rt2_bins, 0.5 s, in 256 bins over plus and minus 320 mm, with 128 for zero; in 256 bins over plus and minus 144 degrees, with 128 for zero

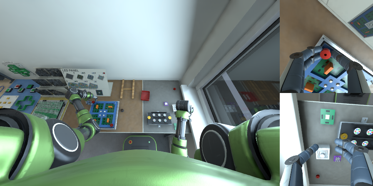R 333 -345 978, 0 0 -100, -14 99 0, 42, tips 0 -29 145, 12 30 146, -12 30 146. L 487 467 901, 0 1 -100, 51 -86 -1, 23, tips 0 20 146, 12 -19 146, -12 -20 146. Base. Head 0 60. Camera 99 1 1756, 50 0 -87, 0 -100 0

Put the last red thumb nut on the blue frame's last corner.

0 128 128 128 128 128 128 163 128 128 128 128 128 128 128 128 128 128 128 128 128 128 128 154 128 133 128 128 124 128 128 123 128 128 128 128 128 128
